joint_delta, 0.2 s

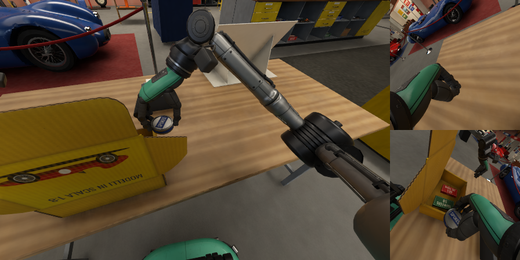R joints 76 22 -48 99 91 -93 -23, 448 26 926, -14 -2 -99, -7 100 0, 50, tips 14 13 124, 21 78 125, 4 79 125, -12 72 122, -27 74 109. L joints 65 91 -51 118 55 -76 75, 502 443 870, 2 -2 -100, -74 -67 0, 0, tips 13 -40 124, 22 -49 125, 4 -51 125, -12 -50 122, -28 -53 109. Torso joints 157. Base. Head -9 35. Camera 189 -13 1193, 64 -12 -76, -15 -99 4

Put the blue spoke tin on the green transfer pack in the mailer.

R514418461446489505464485t501521496i499488498m501491497r500501500l500501500 L500500500500501501500500t501496499i501499500m500500500r500499500l500499500 B500500500
